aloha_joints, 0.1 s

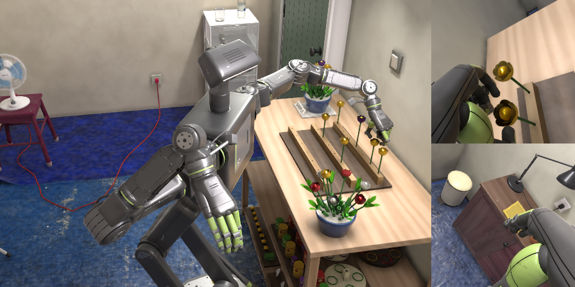R joints 92 112 -32 129 -82 113 -132, 200 -459 434, -1 -1 -100, 82 -57 0, 96, tips 15 -12 123, 21 106 124, 4 106 125, -13 107 122, -28 104 102. L joints 99 71 -114 61 134 -58 -65, 506 508 162, -1 1 -100, -75 66 1, 29, tips 16 -17 107, 16 -77 108, 6 -44 74, -10 -40 66, -22 -39 59. Torso joints 448. Base. Camera 472 -1177 1149, -31 79 -53, 93 36 -2
[1.730, 1.235, -1.998, 1.073, 2.338, -1.018, -1.143, 0.30, 0.016, -0.017, 0.107, 0.016, -0.077, 0.108, 0.006, -0.044, 0.074, -0.010, -0.040, 0.066, -0.022, -0.039, 0.059, 1.599, 1.962, -0.567, 2.243, -1.430, 1.968, -2.312, 1.00, 0.015, -0.012, 0.123, 0.021, 0.106, 0.124, 0.004, 0.106, 0.125, -0.013, 0.107, 0.122, -0.028, 0.104, 0.102, 0.448, 0.000, 0.000, 0.000]

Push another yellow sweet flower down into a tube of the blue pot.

[1.701, 1.233, -1.991, 1.070, 2.349, -1.001, -1.159, 0.30, 0.016, -0.016, 0.106, 0.016, -0.077, 0.107, 0.006, -0.044, 0.073, -0.010, -0.040, 0.066, -0.021, -0.039, 0.059, 1.599, 1.962, -0.567, 2.243, -1.430, 1.968, -2.312, 1.00, 0.015, -0.012, 0.123, 0.021, 0.106, 0.124, 0.004, 0.106, 0.125, -0.013, 0.107, 0.122, -0.028, 0.104, 0.102, 0.448, 0.000, 0.000, 0.000]
